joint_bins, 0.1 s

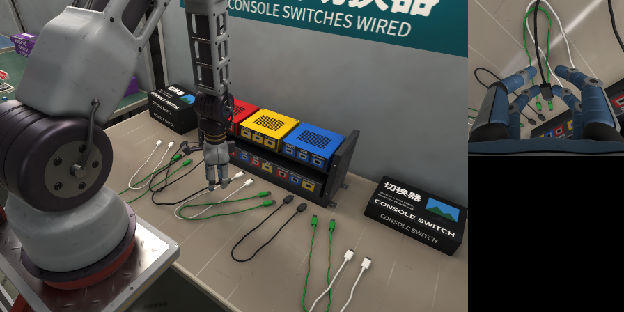R joints -4 43 131 0 5 -43, 573 28 905, 0 0 -100, 67 74 0, 28, tips 19 -22 147, 18 22 147, -18 16 147, -18 -17 147. Torso joints 564. Base. Camera 66 -386 1481, 66 46 -59, 58 -81 2

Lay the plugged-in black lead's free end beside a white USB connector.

119 129 123 121 131 129 56 128 128 128 128 128 128 128 128 128 128 128 128 128 128 128 128
